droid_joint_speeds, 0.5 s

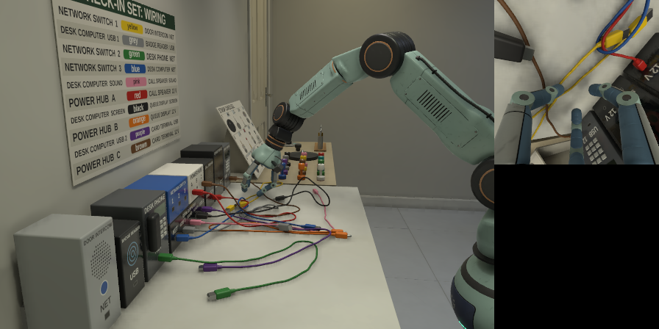R joints 33 29 86 38 37 -60, 571 -288 31, 46 3 -89, 89 3 46, 44, tips 0 -30 147, 26 15 147, -26 15 147. Torso joints 115. Base. Camera 354 903 381, 18 -96 -22, -98 -19 -1

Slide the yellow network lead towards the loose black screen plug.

[-0.06, -0.04, -0.13, -0.33, 0.19, 0.37, 0.80, 0.000, 0.027, -0.003, -0.014, -0.008, 0.000, 0.015, -0.010, 0.000, 0.000, 0.000, 0.000, 0.000]
